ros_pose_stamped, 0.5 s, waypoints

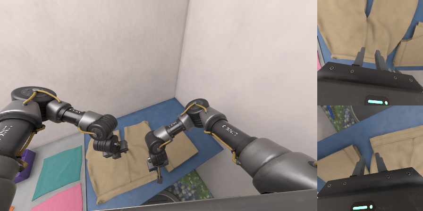R 308 -15 112, 0 0 -100, -26 96 0, 30. L 377 189 211, 17 -3 -98, 26 -96 7, 30. Base. Camera 131 -6 838, 70 -5 -72, -7 -100 0
right_pose: {position: {x: 0.3084, y: -0.0148, z: 0.1122}, orientation: {x: 0.133, y: -0.991, z: -0.001, w: 0.001}}
right_gripper: {position: 0.0304}
left_pose: {position: {x: 0.3771, y: 0.1890, z: 0.2113}, orientation: {x: 0.987, y: 0.132, z: 0.084, w: 0.025}}
left_gripper: {position: 0.0299}
base: {forward: 0.0000, left: 0.0000, turn_left: 0.000}

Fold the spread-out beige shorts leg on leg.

right_pose: {position: {x: 0.3084, y: 0.0086, z: 0.1118}, orientation: {x: 0.171, y: -0.985, z: 0.000, w: 0.002}}
left_pose: {position: {x: 0.3744, y: 0.1948, z: 0.2115}, orientation: {x: 0.986, y: 0.139, z: 0.084, w: 0.025}}
base: {forward: 0.0000, left: 0.0000, turn_left: -0.059}
